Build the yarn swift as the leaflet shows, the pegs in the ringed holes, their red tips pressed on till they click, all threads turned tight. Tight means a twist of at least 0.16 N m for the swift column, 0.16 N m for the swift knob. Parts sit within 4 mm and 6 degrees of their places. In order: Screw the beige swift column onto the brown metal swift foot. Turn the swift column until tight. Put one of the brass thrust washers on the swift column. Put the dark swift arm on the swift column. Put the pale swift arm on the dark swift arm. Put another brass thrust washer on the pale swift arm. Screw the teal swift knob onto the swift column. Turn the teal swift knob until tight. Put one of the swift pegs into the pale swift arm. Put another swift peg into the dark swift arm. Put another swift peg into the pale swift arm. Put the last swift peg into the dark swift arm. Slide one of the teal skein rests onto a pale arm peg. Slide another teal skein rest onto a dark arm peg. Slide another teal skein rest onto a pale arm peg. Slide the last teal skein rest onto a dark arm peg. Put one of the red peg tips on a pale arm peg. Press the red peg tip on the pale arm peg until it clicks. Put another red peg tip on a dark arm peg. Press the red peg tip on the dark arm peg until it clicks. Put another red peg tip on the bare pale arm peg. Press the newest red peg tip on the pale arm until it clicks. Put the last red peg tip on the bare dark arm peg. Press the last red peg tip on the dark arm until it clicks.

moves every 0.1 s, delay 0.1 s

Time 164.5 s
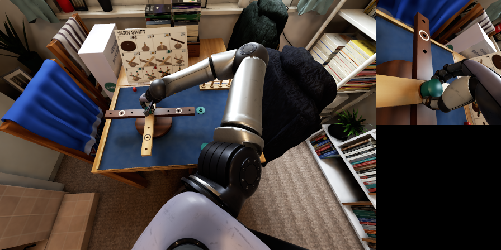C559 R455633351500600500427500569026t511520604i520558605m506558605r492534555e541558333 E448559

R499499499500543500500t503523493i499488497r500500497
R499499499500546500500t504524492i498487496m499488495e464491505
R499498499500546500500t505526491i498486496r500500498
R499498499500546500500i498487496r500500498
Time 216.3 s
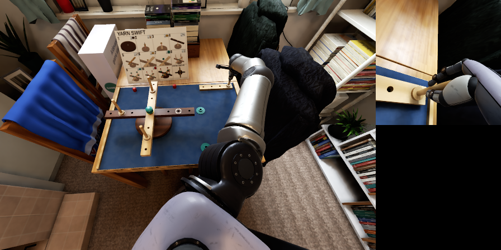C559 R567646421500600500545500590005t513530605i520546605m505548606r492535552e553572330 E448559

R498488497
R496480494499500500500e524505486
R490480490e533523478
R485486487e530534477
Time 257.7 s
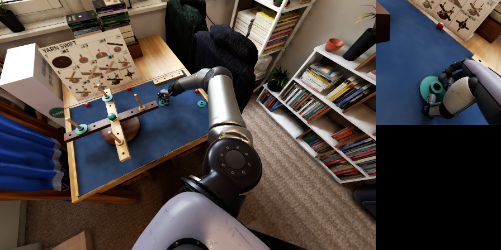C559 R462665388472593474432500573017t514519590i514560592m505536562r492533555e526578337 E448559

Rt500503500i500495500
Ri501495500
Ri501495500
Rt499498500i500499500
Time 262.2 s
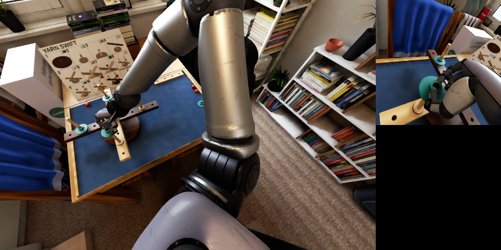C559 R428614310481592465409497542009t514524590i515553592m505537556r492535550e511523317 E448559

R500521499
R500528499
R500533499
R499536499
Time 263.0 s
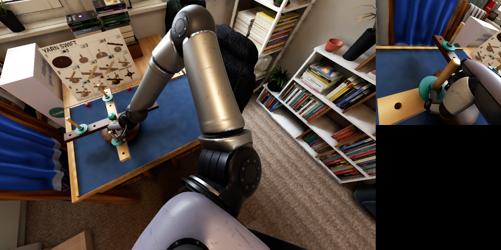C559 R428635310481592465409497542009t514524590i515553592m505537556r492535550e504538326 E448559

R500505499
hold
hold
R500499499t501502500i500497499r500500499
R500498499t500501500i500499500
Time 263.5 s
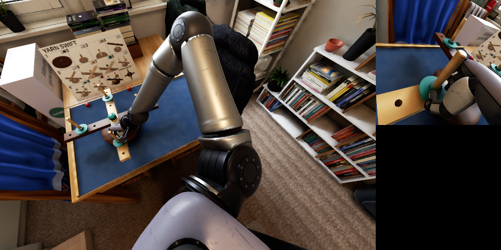C559 R428636310481592465409497542009t514524590i515553592m505537556r492535550e504540327 E448559

Rt500499500i500501500r500500501
R501496500500501500500t500498500i500502500r500500501
R506488504500505500500t500496500i500503499
R513480509500511500500t499495500i499504500
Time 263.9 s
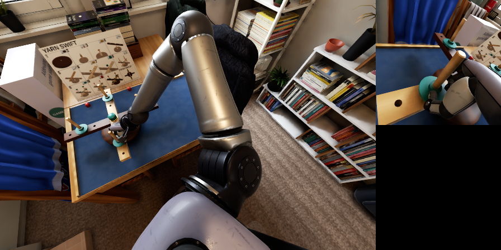C559 R428635311481592465410497543011t515522591i515555592m505537556r492535551e505538326 E448559

R524482516500521500500t499495500i499507499m500500503r500500502
R533490522500529499500m500500504r500499503
R539500527500534499500m500500505r500499504
R541506530500536499500i500501500
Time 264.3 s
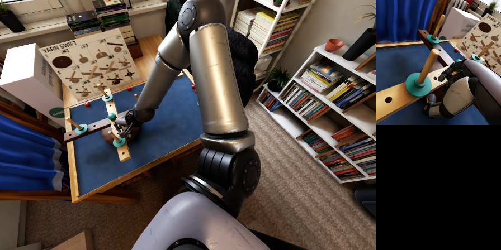C559 R437630318473592471425498566020t514517591i514561591m505536559r492534553e510530322 E448559

R542510531500537499500m500500502
R542511531500537499500
R542511530500537499500m500500501
R541511529501538499500
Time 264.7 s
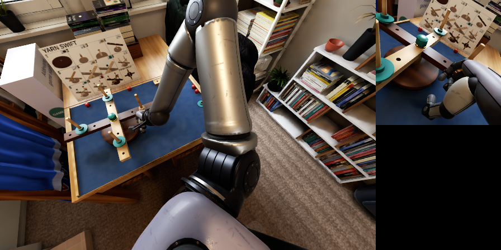C559 R452633329463592486461499592020t514517591i514562591m505536562r492534555e512529322 E448559

R541511529501538499500
R541511530500538499500
R541511530500537499500
R541511530500537499500
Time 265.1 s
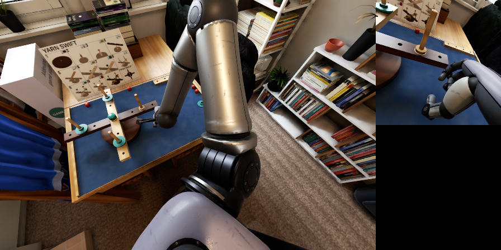C559 R466637341461592504508499600020t514517591i514562591m505536562r492534555e513531324 E448559

R541511530500537499500
R540511530500537500500
R539511530500538500500
R539511530500538499500
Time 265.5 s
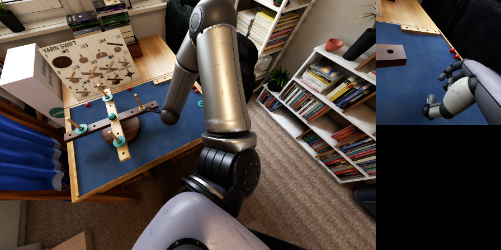C559 R482641353467592520552500586020t514517591i514562591m505536562r492534555e514535326 E448559

R539510530500537499500
R539510530500537500500
R539510530500537500500
R539510530500537500500
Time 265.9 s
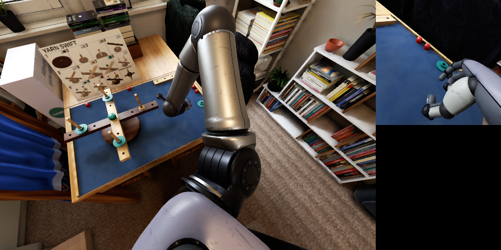C559 R496646365480592533585500552020t514517591i514562591m505536562r492534555e516540329 E448559

R539510531500537500500
R538510531500536500500
R538511530499536500500
R536512529499534500500
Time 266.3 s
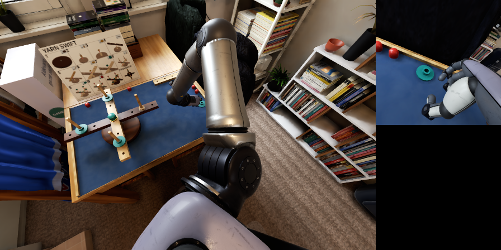C559 R513650378499593538600500503020t514517591i514562591m505536562r492534555e519548333 E448559

R531516525500530500500
R524517519501523500500
R514513511501514500500
R506505504
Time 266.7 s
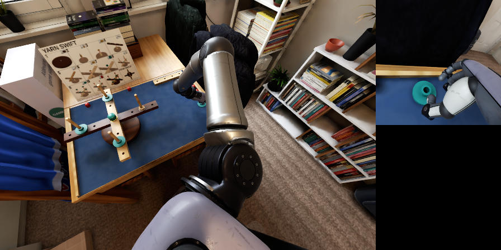C559 R522656385510593536596500473020t514517591i514562591m505536562r492534555e520559336 E448559

R501500500500501500500
hold
R500499499
R500501499
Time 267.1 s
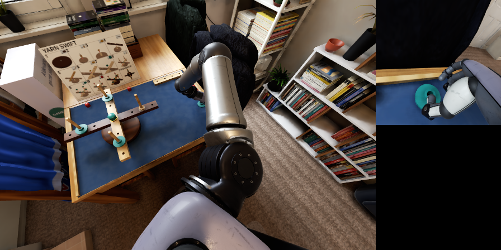C559 R523657386511593536596500471020t514517591i514562591m505536562r492534555e520559336 E448559

R500509499
R500517499
R500521499
R500518499
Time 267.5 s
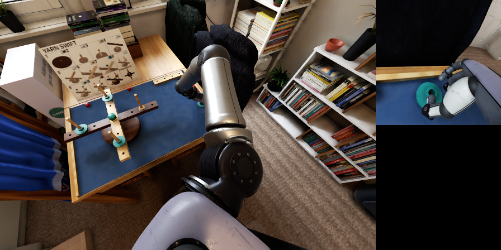C559 R523661386511593536596500471020t514517591i514562591m505536562r492534555e518564337 E448559

R500511499
hold
hold
hold
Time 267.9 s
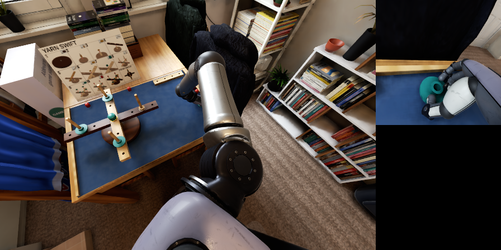C559 R523665386511593536596500471020t514517591i514562591m505536562r492534555e517566337 E448559

Rt501505500i501495500
hold
Ri500495500
Rt500503500i500495500
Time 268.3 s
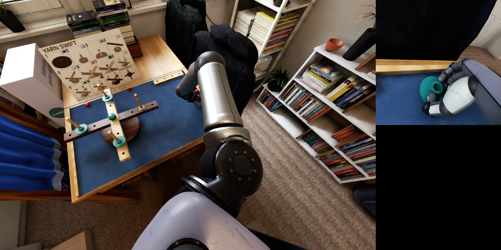C559 R523665386511593536596500471014t515521591i515557591m505536562r492534555e517566337 E448559

Ri500495500
Rt500502500i501495500
Rt500498500i500499500
Rt500501499i500498499m500500499r500500499
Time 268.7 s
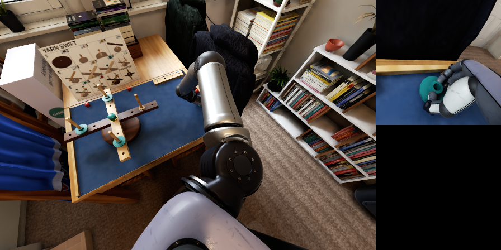C559 R523665386511593536596500471011t514522591i515554592m505536562r492534555e517566337 E448559

Rm500500497r500500498
Rt500504499i500497499
Rm500500497r500500498
Rt500503499i500496499m500500497r500500498
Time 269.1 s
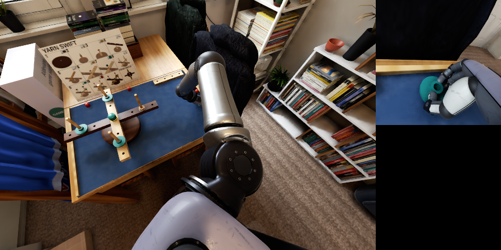C559 R523665386511593536596500471010t514523591i515553592m505537559r492534553e517566337 E448559

Rt500503499r500500498
Ri501496499m500500498r500501498
R495494498500498500500t500502499
R488484495500494500500
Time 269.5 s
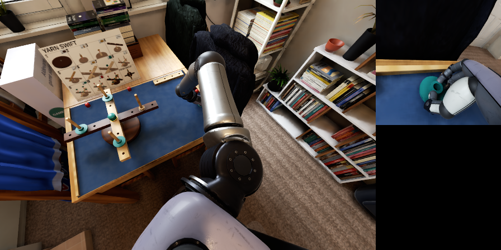C559 R523664386511593536596500471009t514523591i515553592m505537557r492534551e517565337 E448559

R476473491500488500500
R463465485500481500500
R453461482500476500500
R448458480500472500500
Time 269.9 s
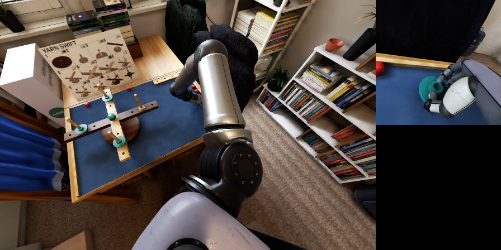C559 R511653381503593537600500492009t515523591i515553592m505537557r492535550e516554335 E448559

R446457479500471500500
R445457479500471500500
R445456479500471500500i500496498
R444456480500471500500t500502499
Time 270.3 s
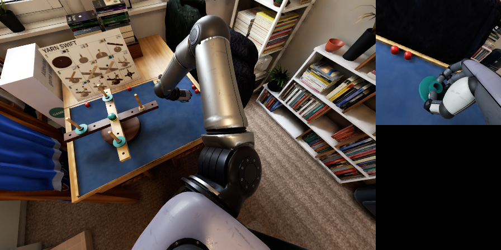C559 R490638374489593535596500529009t515523591i515553592m505537557r492535550e513540329 E448559

R444456480500471500500
R444457480500471500500r500500499
R444457479500471500500m500501499
R444456479500470500500t500501499
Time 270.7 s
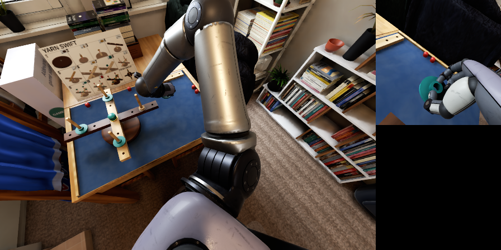C559 R470622367477593529579500561009t515523591i515553592m505537556r492535550e511529322 E448559

R444458480500470500500m500501500
R444462480500470500500m500500501r500500501
R450477482500474501500
R461497486500480501500
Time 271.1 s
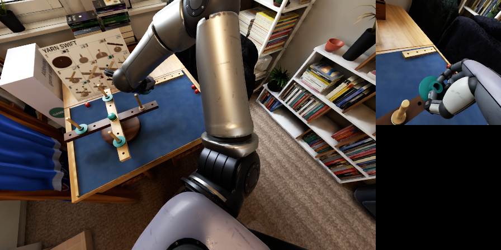C559 R449609360468593519552500586010t515523590i515553592m505537557r492535550e510524317 E448559

R476510491500487501500
R488510495
hold
hold
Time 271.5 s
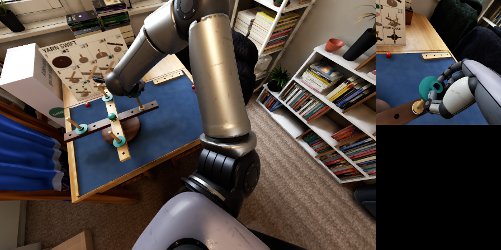C559 R443612357466593515541500591010t515523590i515553592m505537557r492535550e507526318 E448559

hold
hold
hold
R500500499501500498500
R500502499502500496500
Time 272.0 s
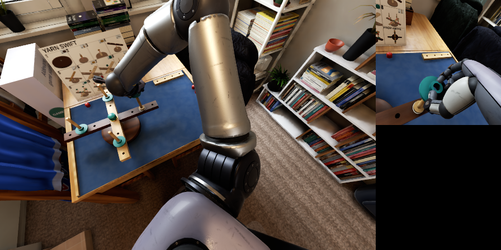C559 R443612357466593515541500591010t515523590i515553592m505537557r492535550e507526318 E448559

R500505499
R500509499
R500515500
R500520499
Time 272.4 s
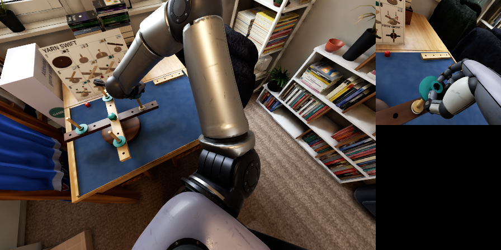C559 R443615358469594517541498591010t515523590i515553592m505537557r492535550e504527318 E448559

R500528499
R499532499
R499535499
R500535499
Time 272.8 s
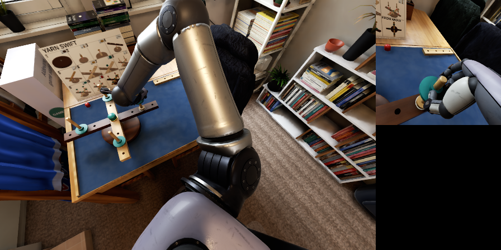C559 R443627358469594517541498591010t515523590i515553592m505537557r492535550e498533320 E448559

R500530498
R500522498
R500512498
hold
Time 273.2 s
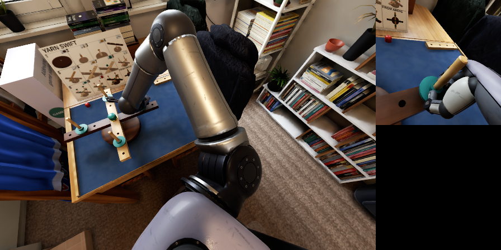C559 R443636358469594517541498591010t515523590i515553592m505537557r492535550e494538322 E448559

hold
hold
Rt499501500i500497499
R500498499i500499500
R501497499t500499500i500501500
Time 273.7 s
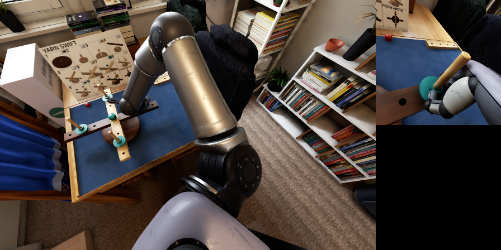C559 R443636358469594517541498591010t515523591i515553592m505537557r492535550e494538322 E448559

R501495499t500498500i500502500
R500486499t500496500i500503500
R499475499t500495500i500504500
R499461499t499495500i499507499m500500503r500500502
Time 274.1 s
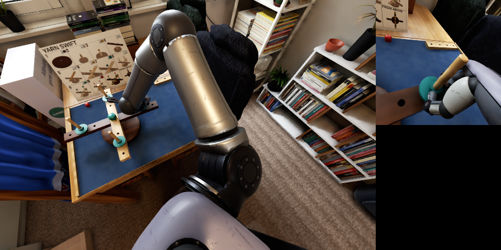C559 R443633358469594517541498591014t515520591i515556592m505537557r492535550e496535321 E448559

R500452499t499497499m500499504r500499504
R500449499m500499504
R500453498i500501500m500500503
R500468498r500500502
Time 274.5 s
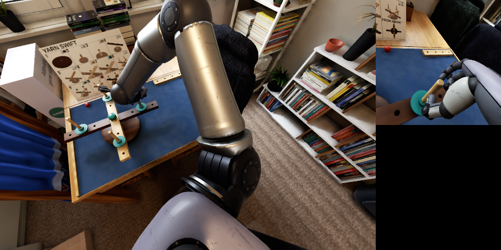C559 R443617358469593517541498591020t514516590i514562591m505536561r492534554e504526318 E448559

Rr500500501
R499496499
hold
hold
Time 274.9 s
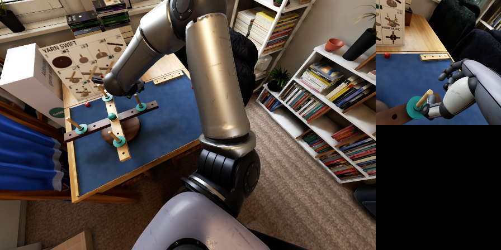C559 R443611358469594517541498591020t514516590i514562591m505537562r492534555e506525317 E448559

hold
Rt500499504i500503505m500500504
R500499499t500492511i501512512m499503519
Rt500482514i501521513m498521536
Rt499476509i503522507m499541537
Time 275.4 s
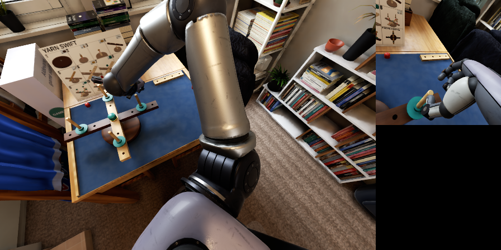C559 R443611358469594517541498591029t514512597i514570601m505537573r492534555e505525317 E448559

Rt500482504i505512502m500549525
Rt499490500i505506499m502532508
Rt499495499m502518500
Rm501507499
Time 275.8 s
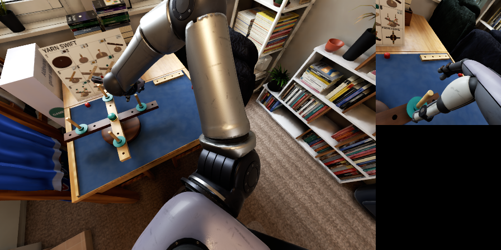C559 R443611358469594517541498591081t513491604i519588605m505585605r492534555e505525317 E448559

hold
hold
Re494495492
Re487490484
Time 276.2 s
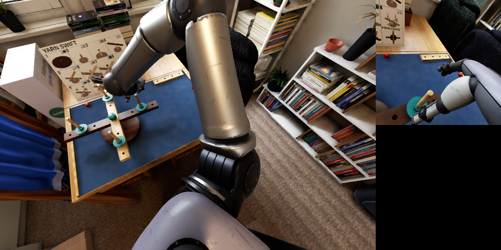C559 R443611358469594517541498591081t513489603i520589604m505590605r492534555e505524316 E448559

Re482487477
Re480487475
hold
Re492495490
